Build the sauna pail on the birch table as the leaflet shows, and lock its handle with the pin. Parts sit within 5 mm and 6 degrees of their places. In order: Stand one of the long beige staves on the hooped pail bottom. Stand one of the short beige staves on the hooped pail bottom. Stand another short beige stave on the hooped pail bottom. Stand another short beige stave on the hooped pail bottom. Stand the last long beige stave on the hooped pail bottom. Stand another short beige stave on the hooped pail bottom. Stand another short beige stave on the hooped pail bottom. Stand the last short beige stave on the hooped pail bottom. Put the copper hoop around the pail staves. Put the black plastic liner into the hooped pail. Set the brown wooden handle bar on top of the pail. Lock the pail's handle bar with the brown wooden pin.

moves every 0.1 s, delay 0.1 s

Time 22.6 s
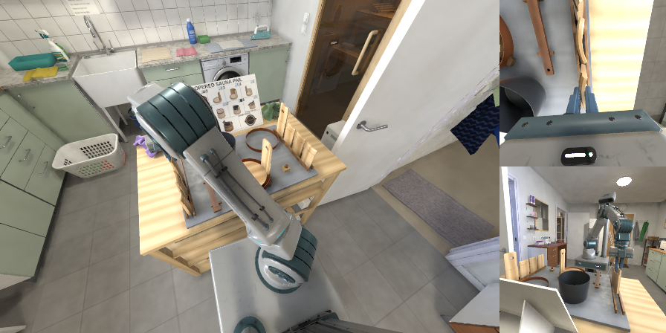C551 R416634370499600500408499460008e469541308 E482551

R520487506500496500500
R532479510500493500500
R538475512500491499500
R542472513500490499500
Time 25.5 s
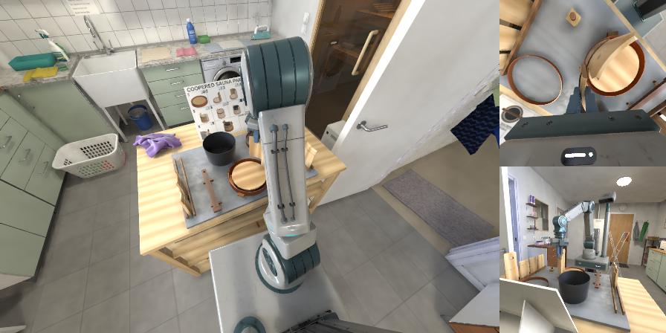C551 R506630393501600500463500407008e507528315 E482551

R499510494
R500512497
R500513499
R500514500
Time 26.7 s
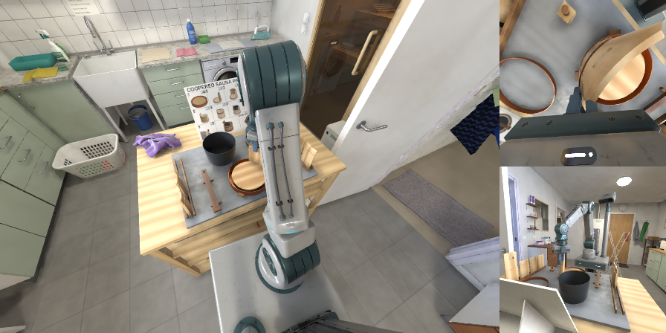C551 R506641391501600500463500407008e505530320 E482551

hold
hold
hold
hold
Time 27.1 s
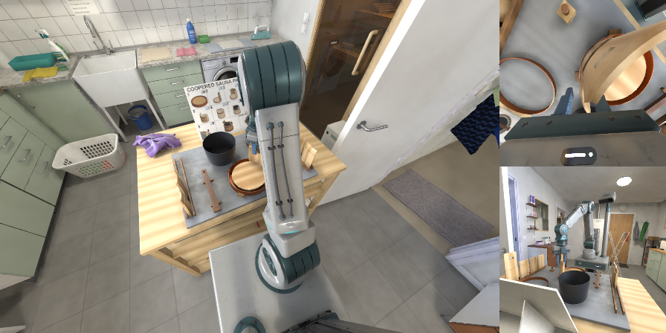C551 R506642391501600500463500407036e505530320 E482551

hold
R499488499
R496476498500501499500
R485469492500504500500
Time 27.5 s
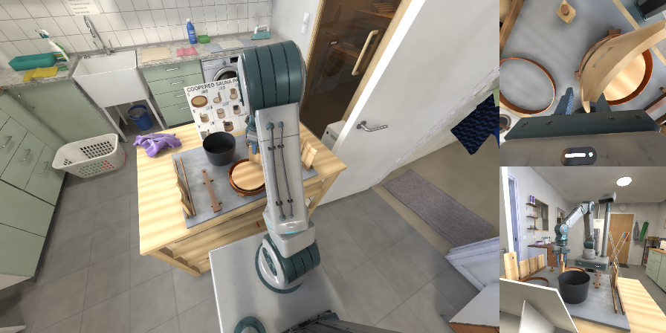C551 R505638391501600500463500407036e506529317 E482551

R472472486500508500500
R461482480500511500500
R455493476500513500500
R452500476500513500500
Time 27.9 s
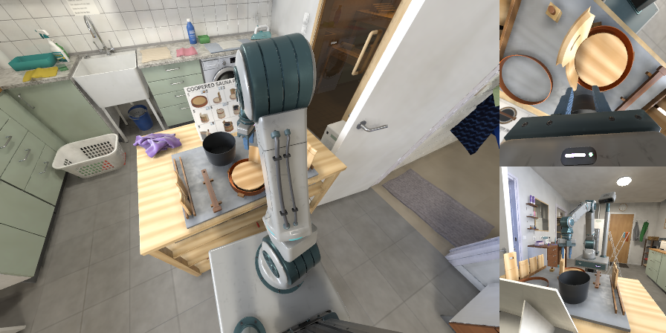C551 R492629384501600500451500413036e504526308 E482551

R452501476500513500500
R452501475499513500500
R452501475499513501500
R452501476500513501500e484501490
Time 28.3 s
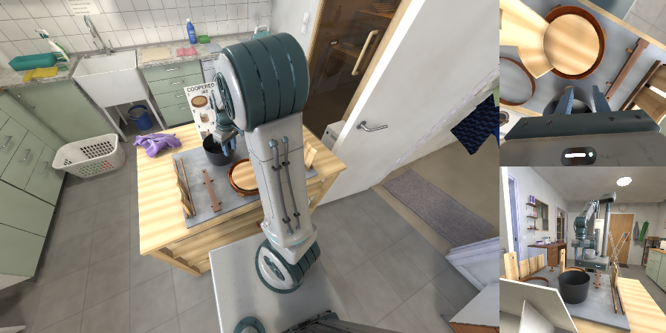C551 R469629373501600499434500425036e499525303 E482551

R453501476500514500500
R452501475500514500500
R453501476500513500500
R453500476500513501500
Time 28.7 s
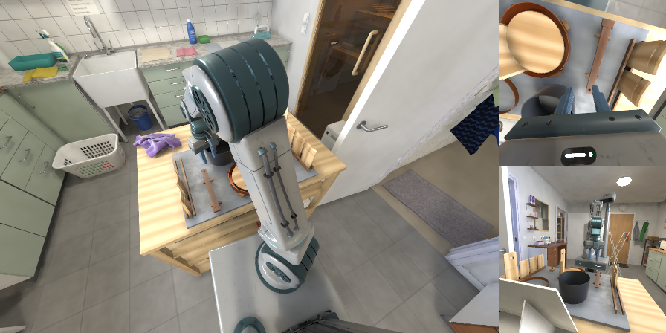C551 R451630364501600499421500438036e491526300 E482551

R452501476500513501500
R455503477500512500500
R460506480500511500500
R470509484500509501500
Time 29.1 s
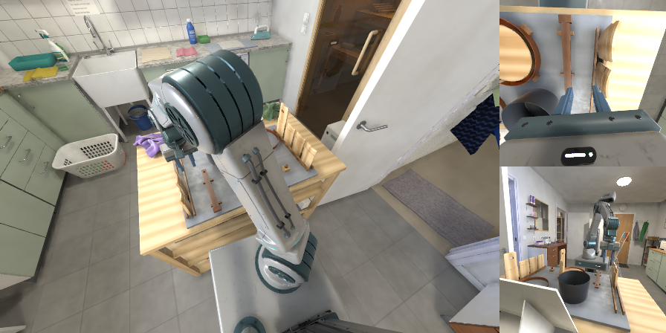C551 R431631354500600499412500453036e483529298 E482551

R480510489500506501500
R490507495
hold
hold
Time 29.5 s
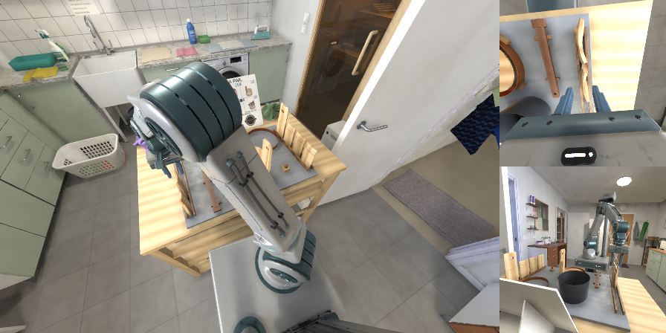C551 R424634351500600499408499460036e479531298 E482551

hold
hold
R500509500501500500500
R500517501
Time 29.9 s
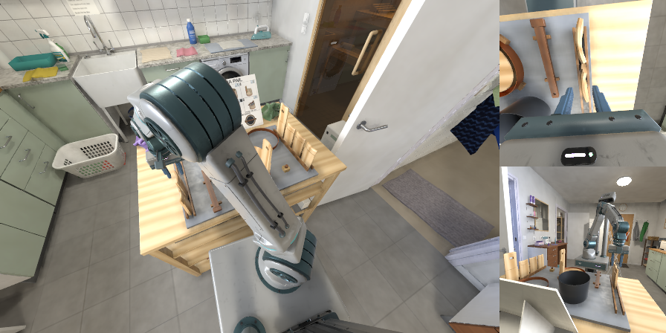C551 R424634351499600500408499460036e479531298 E482551

R500519501
R500516501
R500510500
hold
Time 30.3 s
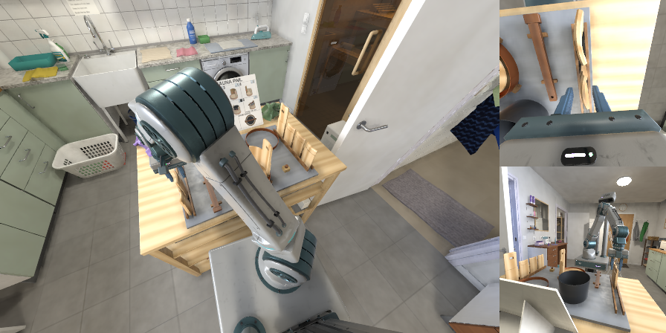C551 R424642351499600500408500460036e476533299 E482551

hold
R501499500500500500464
hold
hold
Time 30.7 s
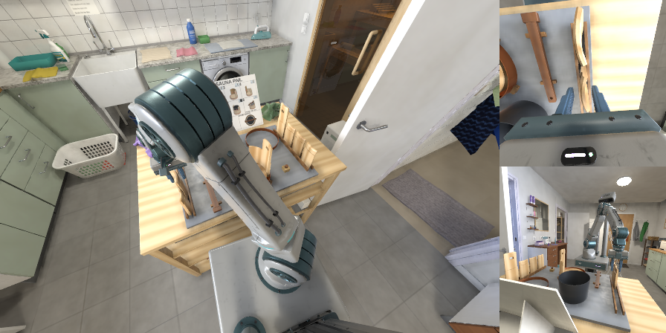C551 R424642351499600500408500460009e476533299 E482551

hold
R500498500
R500491500e502498495
R500484500e505495493
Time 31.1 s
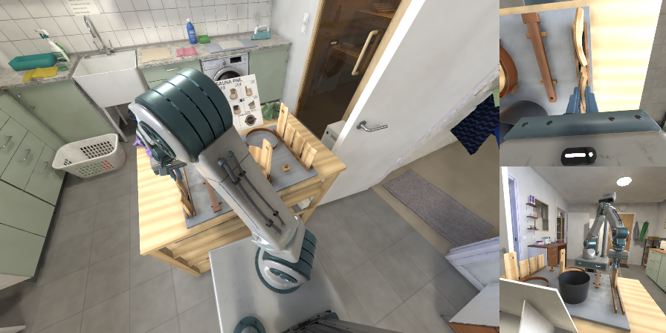C551 R424640351500600500408500460008e476533299 E482551

R500482499e507495494
R501485500e506495496
R500491501
R500496500
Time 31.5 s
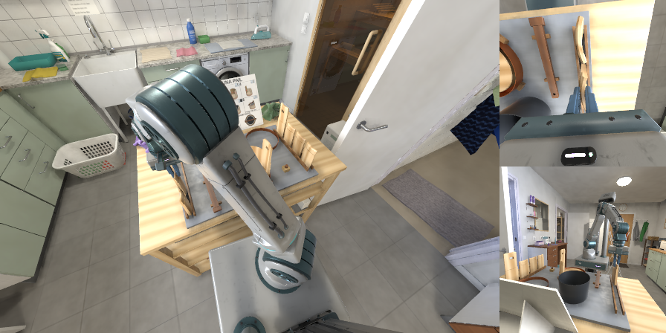C551 R424634351499600500408500460008e478531297 E482551

hold
hold
R506496504500495500500
R513493509500489500500
R519492513500485500500
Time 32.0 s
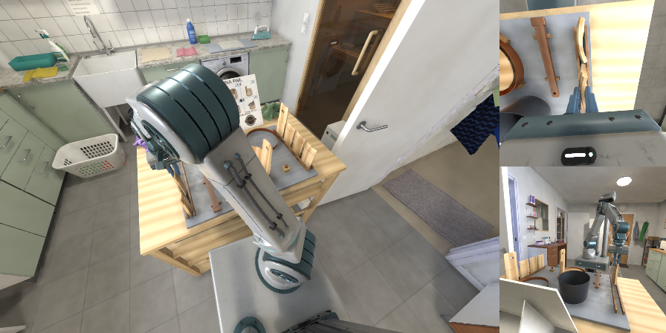C551 R425633352500600500410500455008e481530298 E482551

R522494515500482500500
R523496516500481500500
R524497516500480500500
R524497516500480500500
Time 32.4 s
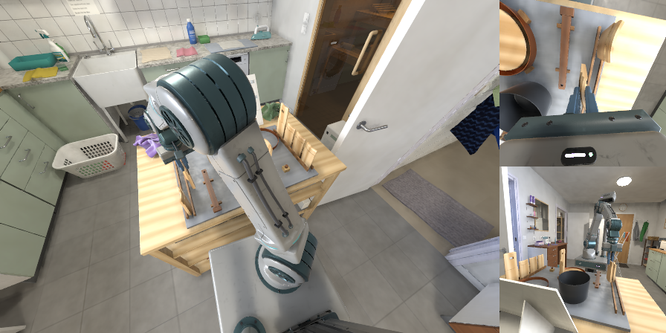C551 R436631359499600500428500431008e486528300 E482551

R523497516500480500500
R523497516500481499500
R523497516500481499500
R523497516500480500500
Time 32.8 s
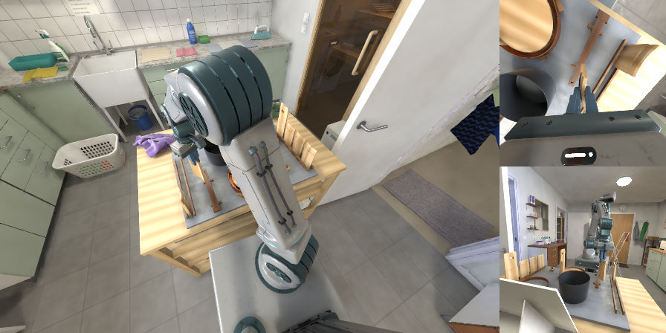C551 R445630365500600500447500415008e491527303 E482551

R523497516500480500500
R524497516500481500500
R524497516500481500500
R523497515500480500500
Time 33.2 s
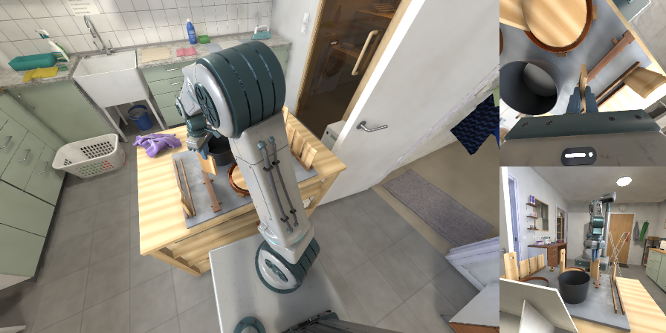C551 R455629371500600500474500403008e495527306 E482551

R523497515500480499500
R523497516501480499500
R523497516500481500500
R523497516500481500500
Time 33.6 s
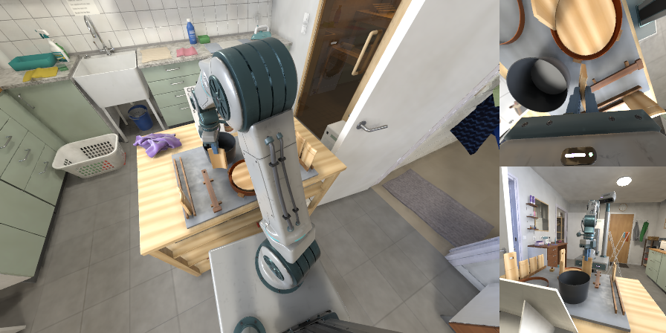C551 R465628378501600501504501400008e499527308 E482551

R523497516500480500500
R523497516500481500500
R524498517500483500500
R525502518501488500500
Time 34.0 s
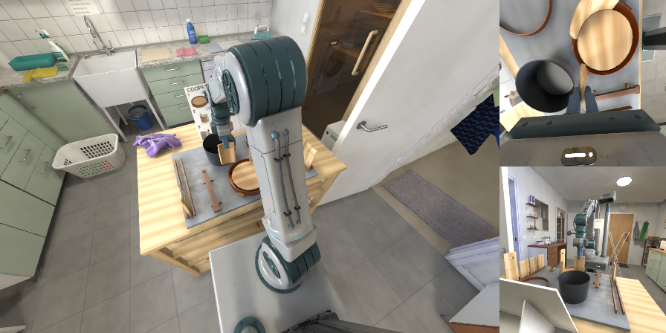C551 R474626385500600501531501405008e503527311 E482551

R526505519501493500500
R523506517
R517505514500499500500
R509503507
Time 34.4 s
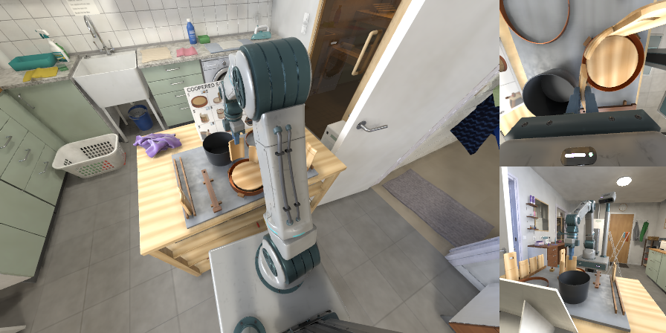C551 R485629393500600501540501408008e505529316 E482551

R503501502
hold
hold
hold
